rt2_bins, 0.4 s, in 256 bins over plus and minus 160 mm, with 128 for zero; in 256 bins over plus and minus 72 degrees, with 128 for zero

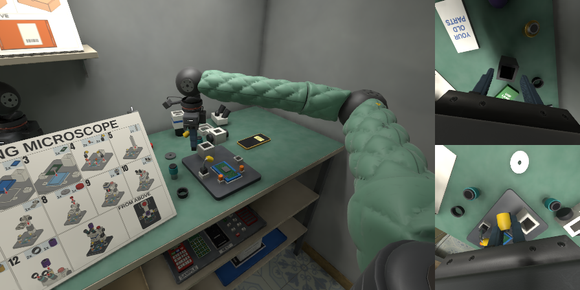R 708 -347 922, -1 1 -100, 82 -57 -1, 17. L 903 117 905, 0 0 -100, 84 -55 0, 57. Base. Camera 138 -53 1297, 70 -49 -52, -57 -82 0

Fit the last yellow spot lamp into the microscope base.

0 82 62 130 128 127 170 232 128 128 128 128 128 128 123 128 128 128
